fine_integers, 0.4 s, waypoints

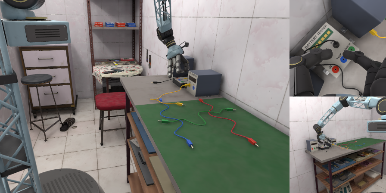R 846 -140 934, 14 -57 -81, -97 -24 0, 23, tips 0 -24 158, 30 124 158, 0 22 160, -30 125 157. Camera -100 -922 1242, 58 72 -37, 78 -62 2
84617,-14049,93366,21095,-16452,6770,2307,0,-2425,15788,3034,12380,15773,0,2212,15995,-3034,12464,15682

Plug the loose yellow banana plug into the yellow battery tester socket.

77526,-12875,95714,25991,-12118,5935,2272,0,-2406,15798,3034,12451,15749,0,2182,15980,-3034,12503,15646
